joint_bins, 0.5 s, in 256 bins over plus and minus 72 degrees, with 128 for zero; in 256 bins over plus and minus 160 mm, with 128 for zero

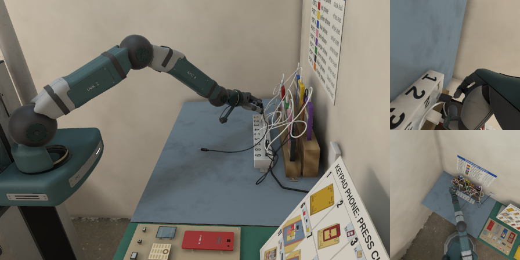R joints -42 63 72 -22 -69, 678 515 70, 86 2 -50, 0 100 3, 9, tips 16 30 106, 18 63 108, 6 43 67. Torso joints 624. Base. Camera 611 -655 606, -17 87 -46, 99 13 -11

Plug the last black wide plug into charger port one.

128 129 127 129 128 0 129 132 128 129 120 128 128 129 132 128 128 128 128
